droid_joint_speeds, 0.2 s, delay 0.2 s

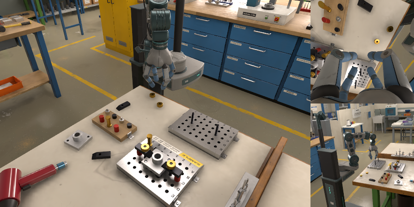R joints 88 -47 -15 120 -2 75 -108, 261 -327 206, 0 1 -100, 35 94 1, 48, tips 0 -33 158, 34 0 158, 0 34 158, -34 0 158. Torso joints 582. Base. Camera 838 -917 703, -57 56 -60, 70 72 0

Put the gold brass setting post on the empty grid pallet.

[0.26, 0.44, 0.61, -0.47, -0.03, -0.16, -0.42, 0.77, 0.000, -0.009, -0.001, 0.000, 0.000, 0.004, 0.000, 0.000, 0.004, 0.000, 0.000, 0.004, 0.000, 0.000, 0.000, 0.00]
